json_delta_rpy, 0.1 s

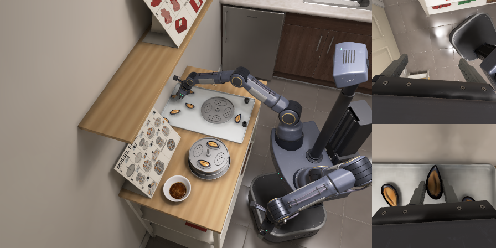R 652 -619 44, 51 -23 -83, -41 -91 0, 36. L 377 343 181, 6 -6 -100, -70 -71 0, 110. Base. Camera 664 682 1503, -2 -59 -81, -98 16 -10

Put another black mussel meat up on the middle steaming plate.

{"right": {"position": {"x": -0.5, "y": 0.5, "z": 2.8}, "grip": 0.30}}
